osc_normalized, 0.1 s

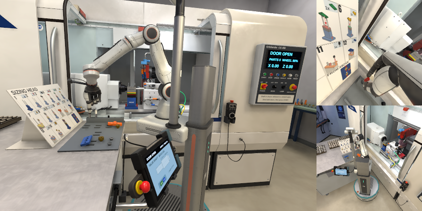R 523 264 1012, 0 0 -100, 80 -60 0, 8, tips 21 45 176, 22 87 178, 9 62 106, -14 57 94, -30 55 85. Base. Camera -393 911 1273, 49 -85 -20, -86 -51 4

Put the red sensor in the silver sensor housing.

[0.000, 0.000, 0.000, 0.000, 0.000, 0.000, 0.91, 0.001, 0.010, 0.000, 0.004, -0.016, -0.001, 0.000, 0.000, 0.000, 0.000, 0.000, 0.000, 0.000, 0.000, 0.000, 0.000, 0.000, 0.000]
